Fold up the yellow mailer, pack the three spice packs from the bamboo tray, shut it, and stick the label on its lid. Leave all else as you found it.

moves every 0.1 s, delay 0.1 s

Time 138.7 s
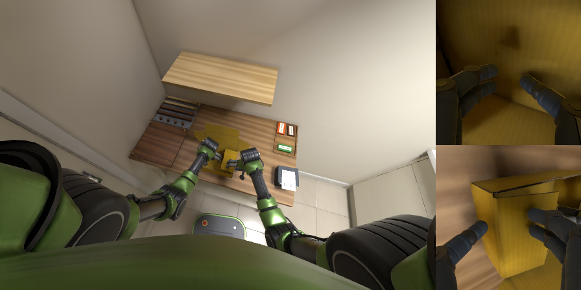C561 R521721333449583520417446515049t500466646i512531646m488532647e556655242 L496738353540592504411537528026t500522645i512480646m488479647e457652272 E508561

hold
hold
R499505501500500497500t500506500i500495500m500495500
R499508501499501494500
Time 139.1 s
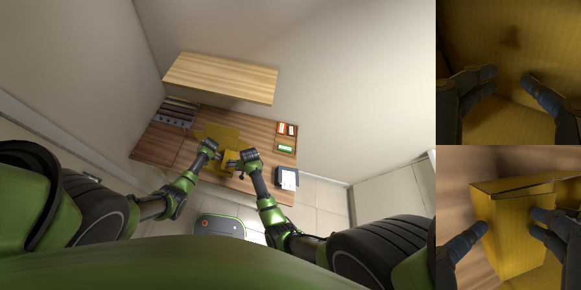C561 R521721333449583520418446515050t500466646i512535647m488532647e556655242 L496738353540592504411538528026t500522645i512480646m488479647e457652272 E508561

R500513501498501492500t500506500m500495500
R501516501498501491500t500506500i500494500m500494500
R502519500498501492500t500500499i500494499
R502519500498500493500t500506498m500495499
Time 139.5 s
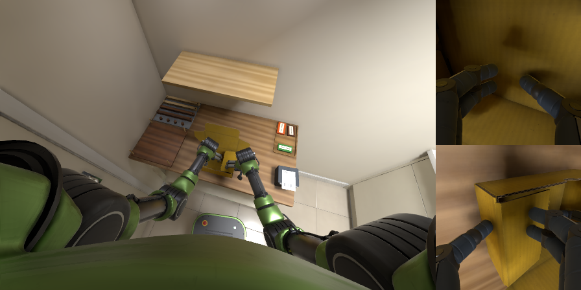C561 R521726333457588519413454517038t500474646i512531647m488528647e555655245 L496738353540592504412538528026t500522645i512480646m488479647e457652272 E508561

R502519500498500494500
R502519500498500494500t500507499i500496499m500495499
R502519500498501494500
R502518500499501495500i500496499m500495499 Lt500518504
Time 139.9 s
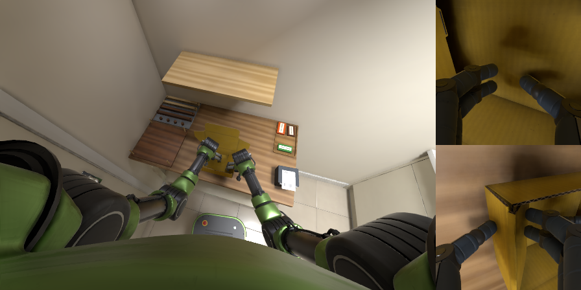C561 R522732333463591517410460518030t500479644i512527646m488525646e554655247 L496738353540592504412538528026t500522645i512480646m488479647e457652272 E508561

R503516500499501496500t500504499i500495499m500494499
R504513499t500505499i500495499m500494499
R504510499499500498500t500505499i500495500m500493499
R504509499t500505498i500494499m500492498
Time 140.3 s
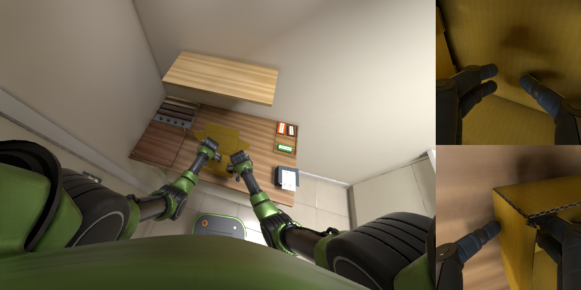C561 R523736333467593517409464519024t500483643i512525646m488524646e553654249 L496738353540592504412538528025t500522646i512480646m488479647e457652272 E508561

R504507499499500498500t500505499i500493499m500490498
R504506499499500497500i500491498m500489498
Rt500504499i500491498
R503504499499500498500t500504499i500491498m500488497
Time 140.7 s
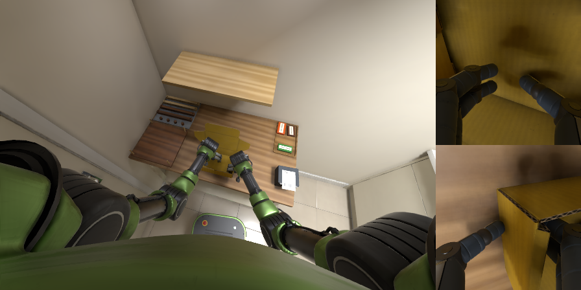C561 R524738333469594516408466519017t500488642i512522645m488521646e553654250 L496738353540591504412538528025t500522646i512480646m488479647e457652272 E508561

Rt500505499i500491498m500488497
Rt500505499i500491498m500488497
Rt500506498i500490497m500488496
R501502500t500507497i500490497m500487496
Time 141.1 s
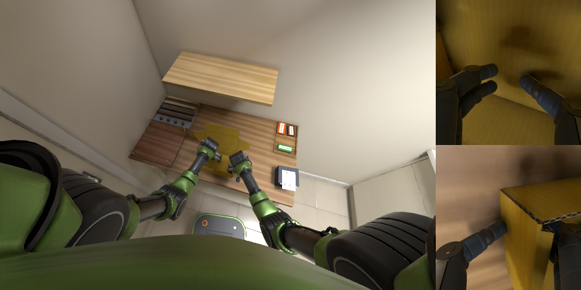C561 R524738333470594516408467519010t500491642i512518645m488517645e553654250 L496738353540591504412538528025t500522646i512480646m488479647e457652272 E508561

Rt500507497i500490497m500487496
Rt500508497i500489497m500487496
Rm500487496 Lt500519503
Rt500509496i500489497m500487496
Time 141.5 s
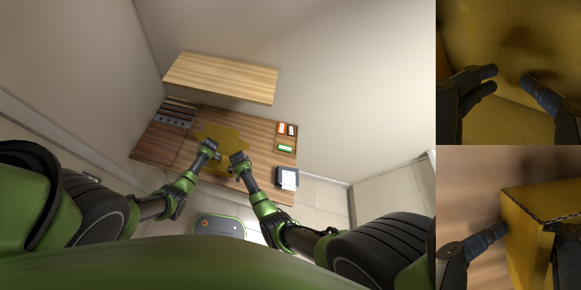C561 R524738333470594516408467519007t500492642i512516644m488515645e553654250 L496738353540592504412538528025t500522646i512480646m488479647e457652272 E508561

Rt500508497i500491498m500489497
R498500500t500503499i500497499m500496499
R496498501t500499500i500502500m500502500
R493497502500500499500t500497500i500504500m500503500
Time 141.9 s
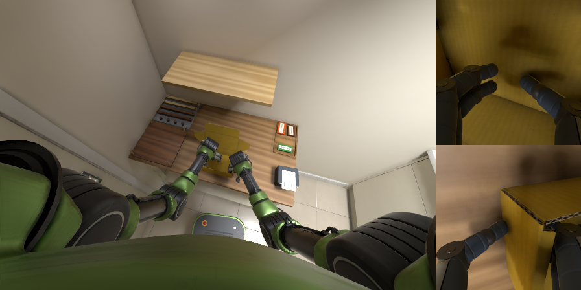C561 R524738333470594516407467519006t500491642i512515645m488514645e553654250 L496738353540592504412538528026t500522645i512480646m488479647e457652272 E508561

R492497502t500497500i500504500m500504500
R492499502500500498500t500497500i500504500m500504500
R493503502499501497500t500491501i500508500m500507500
Rt500489502i500509501m500508501
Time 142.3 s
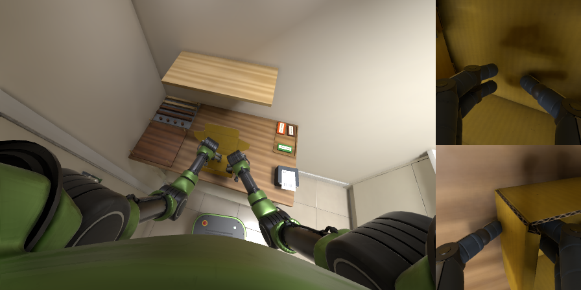C561 R522738333472595516407469519019t500484643i512521645m488520646e552654251 L495738353540592504411537527026t500523646i512480646m488479647e456652272 E508561

Rt500488502i500509501m500508501
Rt500490502i500505501m500506501
Rt500497501i500501501m500504500
Rt500501500i500498500m500502500
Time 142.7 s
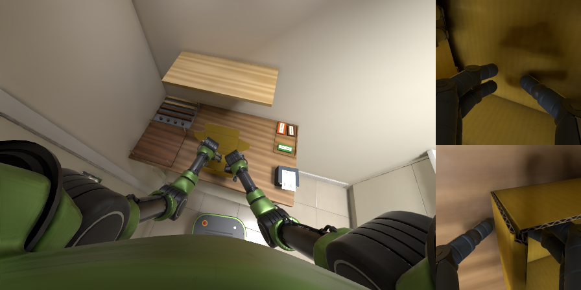C561 R522739333474595515406471520041t500471645i512530646m488529647e551654253 L496738353540592504412538528026t500522645i512480646m488479647e457652272 E508561

Rt500503500m500499500
Ri500497500m500496500
Rm500495500
Rt500505500i500500501m500495500 Lt500518504
R501501500i500501500m500500499
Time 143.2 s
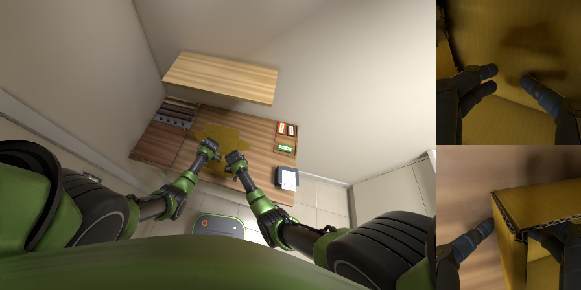C561 R521739333473595515407471520037t500474645i512529647m488528647e551654253 L496738353540592504412538528026t500522645i512480646m488479647e457652272 E508561

R503501500t500505500m500501500
R504501500500500501500t500503499i500496499m500496499
R504501500501499502500t500513495i500486497m500485497
R504501499501499503500t500523489i500477493m500477493
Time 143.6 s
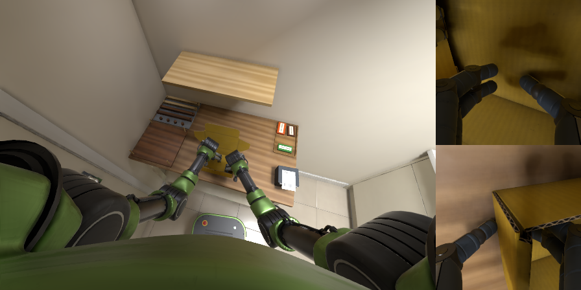C561 R522739333473595515407471520033t500479645i512530647m488528647e551654252 L496738353540592504412538528026t500522645i512480646m488479647e457652272 E508561

R504501499t500526487i500477492m500476492
R503500499500500502500t500521489i500486495m500485494
R502498500t500521490i500487496m500485495
Ri500487496
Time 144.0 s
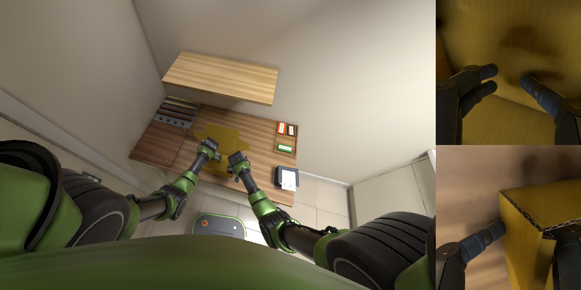C561 R523740332471594515407468519007t500490641i512514643m488513643e552654251 L495738353540592504411537527026t500522646i512480646m488479647e456652271 E508561

R501497500m500485495
Rt500519490i500486495m500485494
Rt500520489m500484493
Ri500485494
Rt500521489m500483493
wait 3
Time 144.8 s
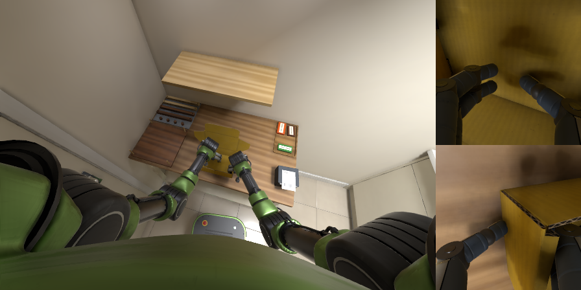C561 R524739332470594515407468519004t500492642i512513644m488512645e552654251 L496738353540592504411538527026t500522646i512480646m488479647e457652271 E508561

Rt500521488i500484493m500482492
hold
R500498500
R500497500
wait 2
L500502497t500519504
R500497499 L500494497
R500497499 L499484496t500518503
Rt500521489i500483493m500481491 L498473495
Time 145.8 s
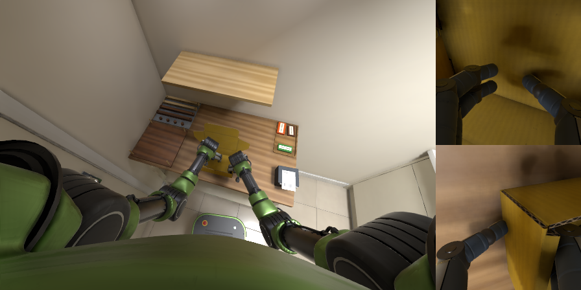C561 R524739332470594515407468519003t500492642i512513645m488512645e552654249 L496736352540591503412538527036t500533649i512480646m488479647e456653269 E508561

L497460493t500507500
L498452492t500489498
L500455492500498496500t500484497
L505464494499497493500t500485497
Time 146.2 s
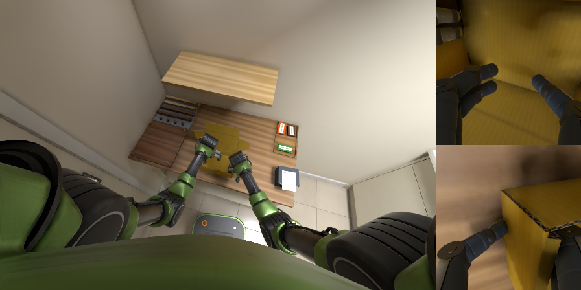C561 R524738332470594515407468519003t500492642i512513645m488512645e553654249 L495722350542591504412539527034t500531648i512480646m488479647e454654264 E508561

L517476495497495487500
L529486496496493483500t500496499
L540493495496492480500
L546496494496491480500
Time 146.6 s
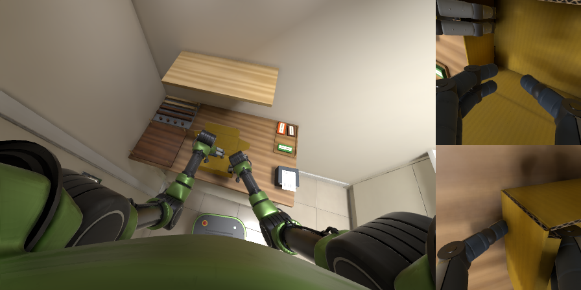C561 R524738332470594515407468520003t500492642i512513645m488512645e553654249 L502715349554584504417552520026t500523646i512480646m488479647e453654263 E508561

L549497493496492479500
L549498493496492480500
L543498494496493482500
L535498495497494485500
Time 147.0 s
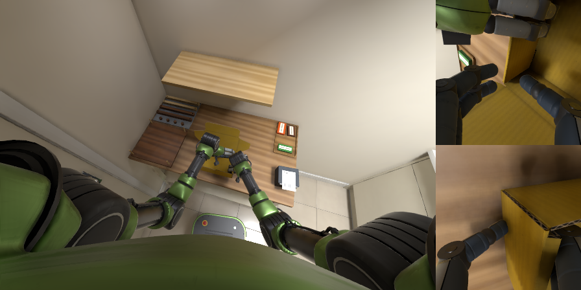C561 R524738331470594515407468520003t500492642i512513645m488512645e552654249 L519714347572569507430571510026t500522646i512480646m488479647e454654264 E508561

L521499497498496491500
L510499498499498495500
hold
hold
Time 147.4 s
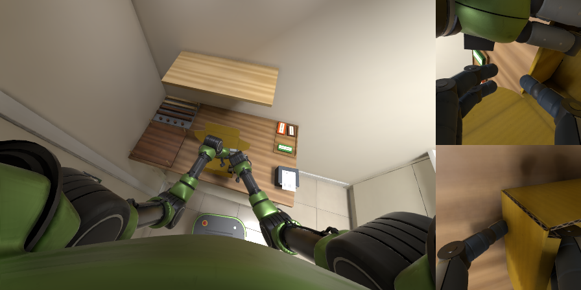C561 R524739331470594515407468520003t500492642i512513645m488512645e552654249 L526714347578561509438578505026t500522646i512480646m488479647e455654264 E508561

hold
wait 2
L501499497
Rt500520489i500482492m500480490
hold
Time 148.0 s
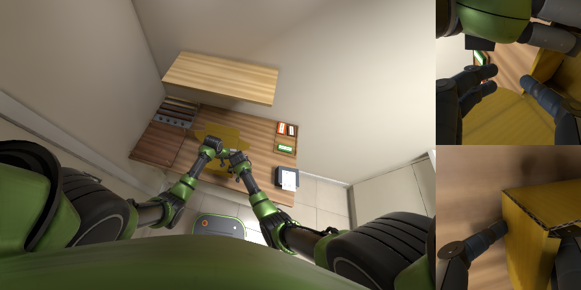C561 R524739331470594515407468520003t500492642i512513645m488512645e552654249 L526714346579561509438579505026t500522646i512480646m488479647e455654264 E508561

hold
hold
R500500499 L502505498
R500501499 L504510497
L503513497
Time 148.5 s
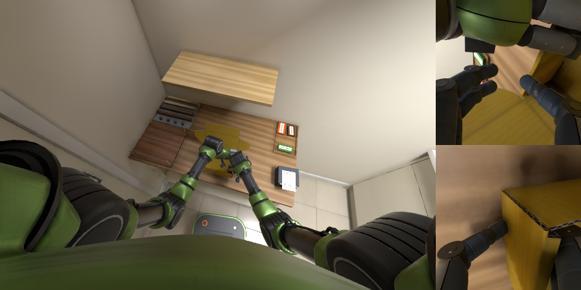C561 R524739331470594515407468520003t500492642i512513645m488512645e552654249 L527715346579561509438579505026t500522646i512480646m488479647e455654264 E508561

R500501500 L501513498
L498512498
L498512498t500504501
L497513498t500508503
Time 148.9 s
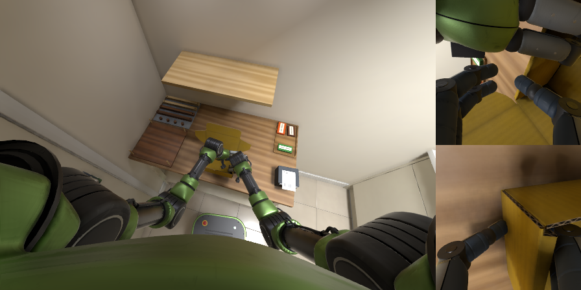C561 R524739332470594515407468520003t500492642i512513645m488512645e552654250 L527718346579561509439579505017t500514643i512480646m488479647e455654265 E508561

L497514498t500511504
L497516497t500516505
L497516497t500521506
L498514497t500526507
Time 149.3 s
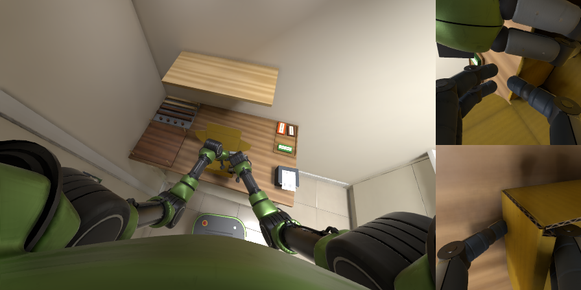C561 R524739332470594515407468520003t500492642i512513645m488512645e552654250 L526721347579560509439579506009t500506639i512480646m488479647e455654266 E508561

Lt500531509
L500511496t500536510
Lt500540510
Lt500543510
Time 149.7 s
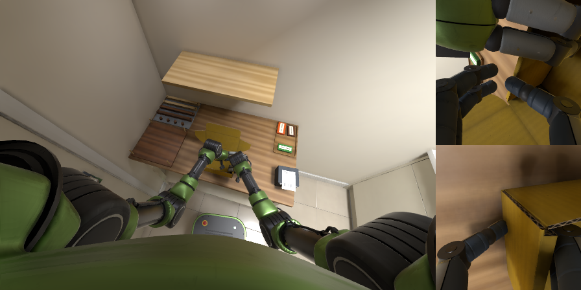C561 R524739332470594515407468520003t500492642i512513645m488512645e552654251 L526721347579560509439579506008t500505639i512480646m488479647e455654266 E508561

Lt500547509
Lt500549508
hold
R499498500t500510496i500491496m500489495 L500514496
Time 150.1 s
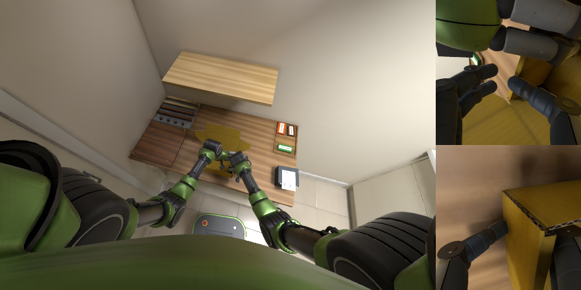C561 R524740333471594515407468520003t500492642i512513645m488512645e552654251 L526721347579560509439579506012t500509641i512480646m488479647e455654266 E508561

R499496500t500499500i500499500m500499500 L500516496
R499495500t500498500i500501500m500501500 L500517496
R499494500t500498500i500503500m500503500
R500495500t500498500i500504500m500504500
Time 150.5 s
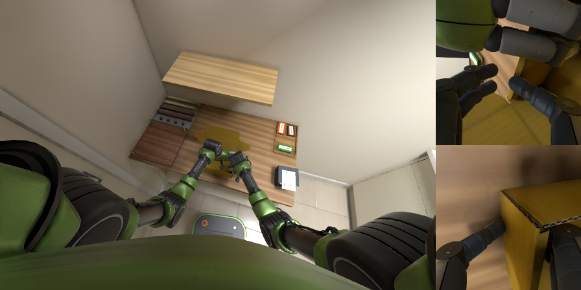C561 R524739333470594516407468519008t500489643i512514646m488513646e553654251 L526721347579560509439579506012t500509641i512480646m488479647e456654266 E508561

R500495501t500494500i500506500m500506500
R500496501t500491501
R500496501t500491502i500504501m500504501
R500497501t500495502
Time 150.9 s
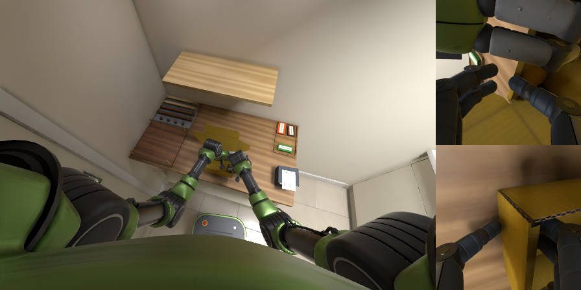C561 R524737333470594516407468519020t500482644i512519646m488519646e553654250 L526721347579560510439579506012t500509641i512480646m488479647e456654266 E508561

Rm500502501
hold
R501500501t500499500
hold
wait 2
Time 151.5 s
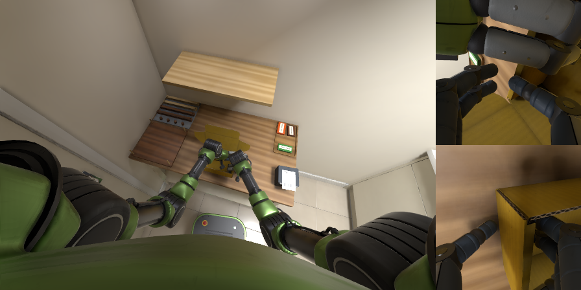C561 R524736333470594516407468519026t500477645i512521647m488521647e553654250 L526721347579560510439579506013t500509641i512480646m488479647e456654266 E508561

hold
R502502502
R502503502
hold
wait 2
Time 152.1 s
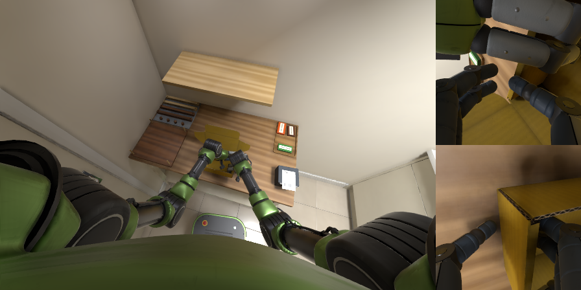C561 R524737333470594516407468519026t500477645i512521647m488521647e553654250 L526721347579560510439579506013t500509641i512480646m488479647e456654266 E508561

R501491501501500502500 L503508496
R502482501501500504500 L505500496
R502473500501499506500 L506493497
R503468499501499506500 L505490498
R502460498502499507500 L497487500
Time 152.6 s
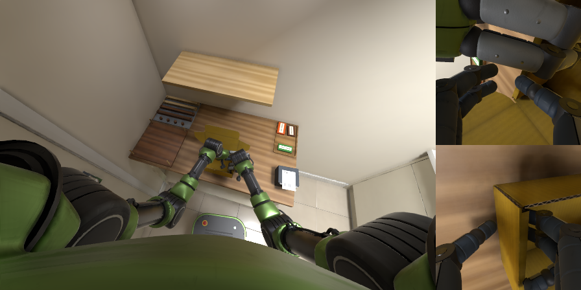C561 R524732332467593516409464519026t500477645i512521647m488521647e554655247 L527718347579561509439579506023t500519645i512480646m488479647e456654266 E508561

R501455494503500506500 L488485502
R498455479506500504500 L473486504t500524500
R494460464509500501500 L463485507t500490500
R493468457510500500500 L460489505t500474499
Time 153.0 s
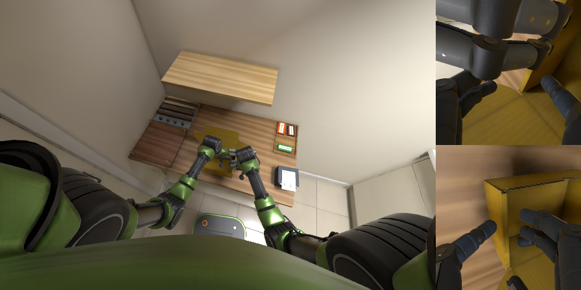C561 R524717330460590519411457517026t500477645i512521647m488521647e556655239 L524713347579561509438578505055t500552648i512479646m488479647e454654263 E508561

R494475461508500499500 L466491503t500473498
R497485475505499500500 L479495502t500483497
R499493488 Lt500492498
hold
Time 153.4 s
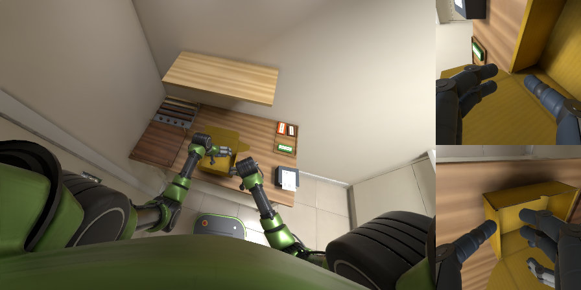C561 R523707318461587528411456512026t500477645i512521647m488521647e563654225 L512710349579561509438579505028t500525646i512479646m488479647e452654262 E508561

R500501500500500500500
hold
hold
B499498503
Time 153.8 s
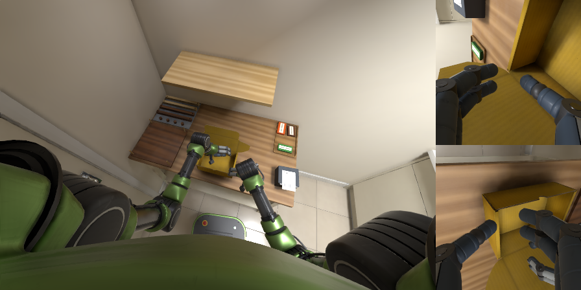C561 R523707317460587528411456512026t500477645i512521647m488521647e562654223 L512710349579561509438579505026t500523646i512479646m488479647e451654261 E508561

B497494511
B494487523
B491479535
B488472546
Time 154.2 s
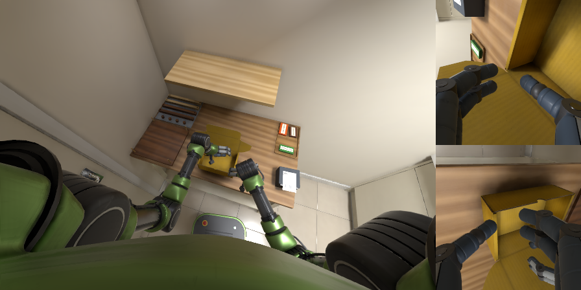C561 R523707317461588528411456512026t500477645i512521647m488521647e564654223 L512710348579561509439579505026t500523646i512479646m488479647e453654260 E508561

L503499497 B486466555
B484461563
B482457570
B482454575
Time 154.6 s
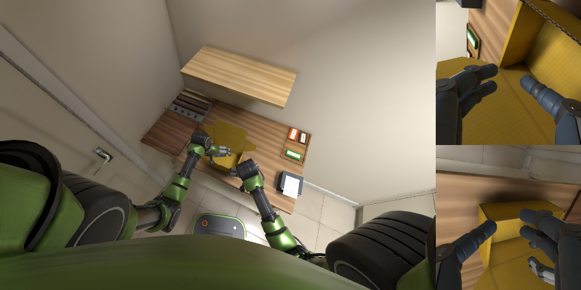C561 R523707317461587528411456512026t500477645i512521647m488521647e563654223 L512710348579561509438579505026t500523646i512479646m488479647e452654261 E508561

B482453577
B482453578
B481454577
B482455574
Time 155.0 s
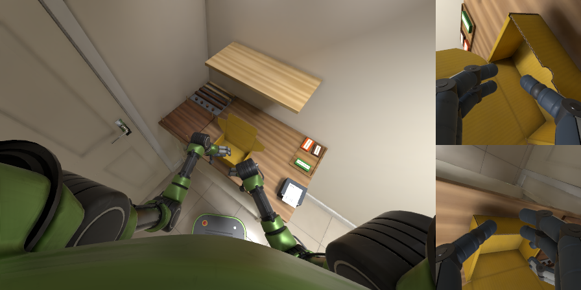C561 R523707317461587528411456512026t500477645i512521647m488521647e563654224 L512710349579561509438579505026t500523646i512479646m488479647e452654262 E508561

B483458568
B485463561
B487469553
B489474543
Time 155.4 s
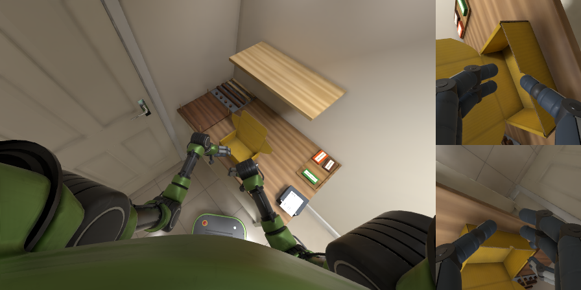C561 R522707318460587528411456512026t500477645i512521647m488521647e562654225 L511710349579561509438579505026t500523646i512479646m488479647e451654262 E508561

B492481532
B495488520
B498495509
hold
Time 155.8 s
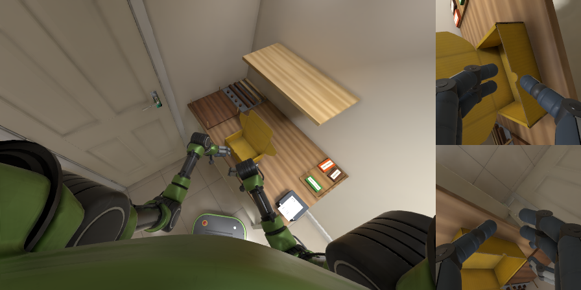C561 R522707317460587528411456512026t500477645i512521647m488521647e562654225 L511710349579561509438578505026t500523646i512479646m488479647e450654262 E508561

hold
hold
R500499498
hold
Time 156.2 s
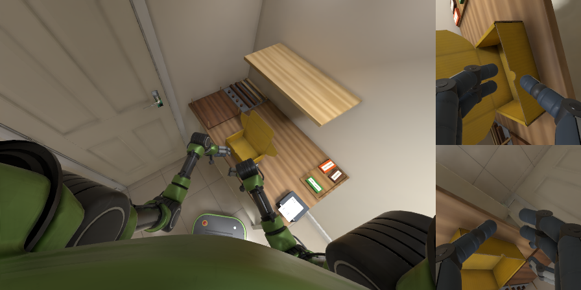C561 R523707317461587528411456512026t500477645i512521647m488521647e563654223 L512710349579561509438579505026t500523646i512479646m488479647e452654261 E508561

hold
hold
hold
hold
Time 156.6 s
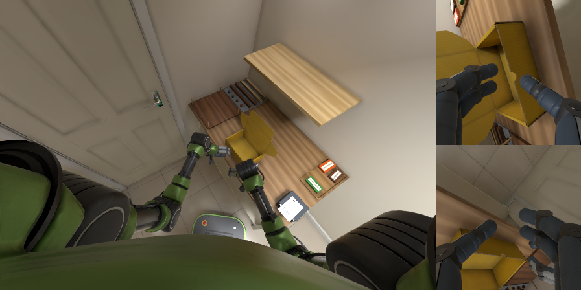C561 R522707317460587528411456512026t500477645i512521647m488521647e562654224 L511710349579561509438579505026t500523646i512479646m488479647e451654261 E508561

hold
R500504499e500505500 L500504499e500505500
R500513499e500513500 L500512499e500513500
R500523498e500521500 L500522498e500521500
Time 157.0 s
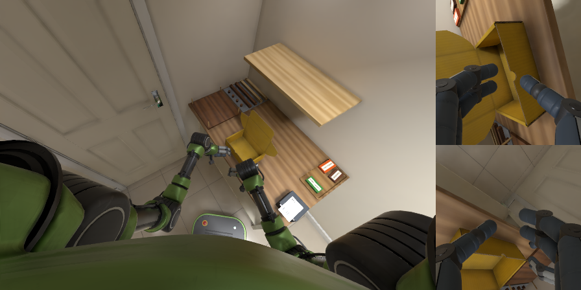C561 R523707317461587528411456512026t500477645i512521647m488521647e563654224 L512710349579561509438579505026t500523646i512479646m488479647e452654261 E508561

R500529499e500525500 L500529499e500525501
R500530499e500526500 L500531499e500526501
R500529499e500526500 L500529500e500526501
R500525499e500526500 L500525499e500526500
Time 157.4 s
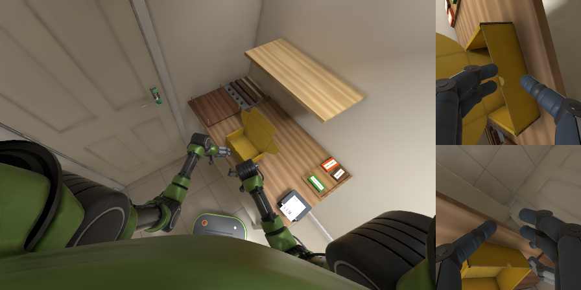C561 R523709317461587528411456512026t500477645i512521647m488521647e562654224 L512711349579561509438579505026t500523646i512479646m488479647e451654261 E508561

R500519499e500526501 L500519499e500526500
R500511499e500519501 Le500519500
hold
hold
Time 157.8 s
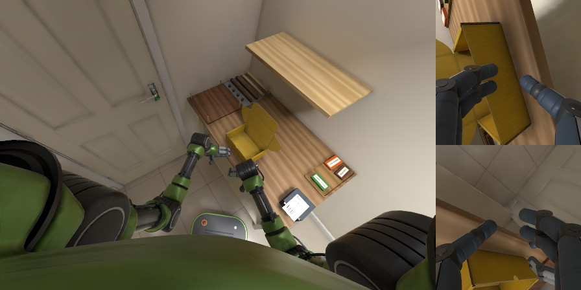C561 R523707317460587528411456512026t500477645i512521647m488521647e563654224 L512710349579561509438579505026t500523646i512479646m488479647e451655261 E508561

hold
hold
E490499
E466496
E433493
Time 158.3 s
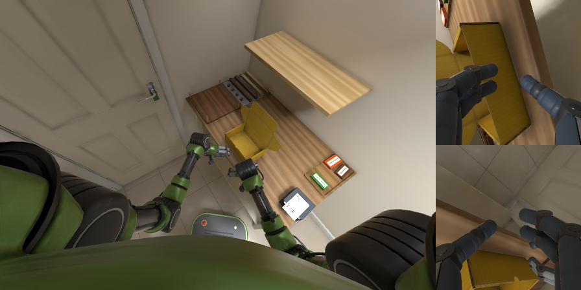C561 R521707317460587528411456510026t500477645i512521647m488521647e563654225 L509710349578561510438579504026t500523646i512479646m488479647e451654260 E507561

E401490
L500500499 E380488
R500499499 E376487
E389488
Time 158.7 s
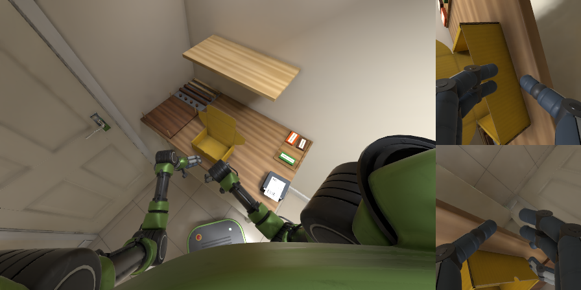C559 R485708317452587509414456474026t500477645i512521647m488521647e560655249 L462711342568561541442579479026t500523646i512479646m488479647e443655237 E483559

E417491
hold
hold
hold
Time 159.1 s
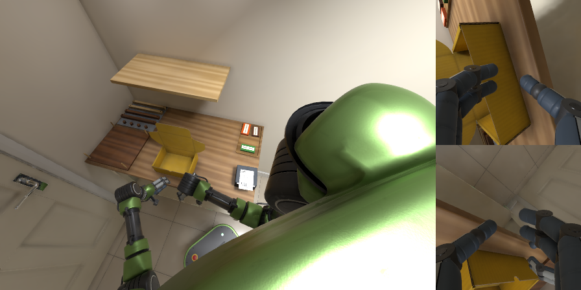C557 R456709306452587492428456446026t500477645i512521647m488521647e550656268 L426711321550561562453579460026t500523646i512479646m488479647e445656216 E463556

hold
hold
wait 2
R509499508500502499500t500493500i500507500m500507500 L494499494t500503500i500496501m500496500
R518498518501504497500t500485500i500515500m500516500 L486500488
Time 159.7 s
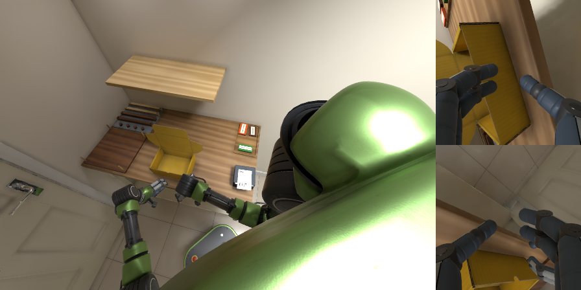C557 R456709306452587492428456446028t500476645i512522647m488522647e550656268 L425711320549561562453579460027t500523646i512479646m488479647e445656216 E463556

R529496530501507495500t500478500i500523500m500523500 L478500482
R536495537501509494500t500474500i500527500m500527500 L475499479i500498500
R540495543501510494500t500475500i500526500m500525500 L475499480
R542496545501511493500 L479499483
